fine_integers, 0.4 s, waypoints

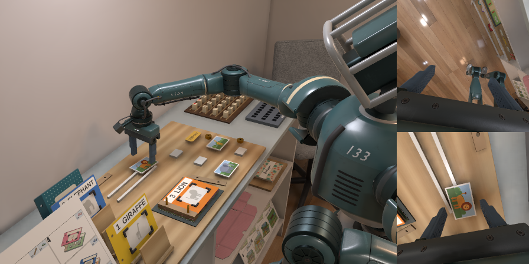R 460 -526 60, 0 0 -100, 63 -78 0, 69. L 393 339 265, 0 0 -100, 0 -100 0, 110. Base. Camera 633 662 827, -25 -83 -49, -96 28 2
45981,-52575,6040,29592,10443,-31,6870,39318,33933,26530,31407,22,4,11000,0,0,0

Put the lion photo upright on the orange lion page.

45818,-52339,3318,29546,10572,-30,6870,39312,33908,26503,31407,22,1,11000,0,0,0
